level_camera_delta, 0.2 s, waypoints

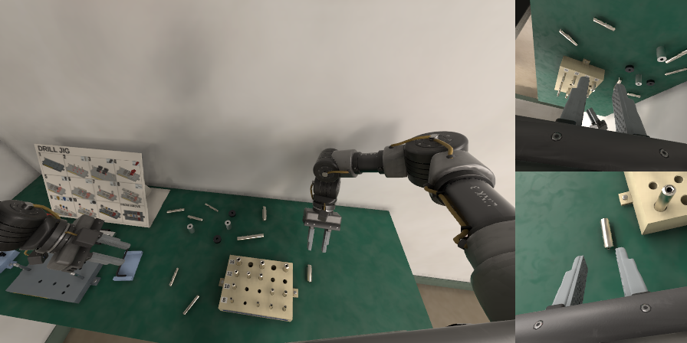R 196 647 264, -12 76 -64, -99 -4 15, 36. L -352 515 193, 57 82 5, -8 0 100, 30. Base. Camera 727, 0 73 68, 100 0 0

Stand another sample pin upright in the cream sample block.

R491511502499504496500 L500500500 B500500500
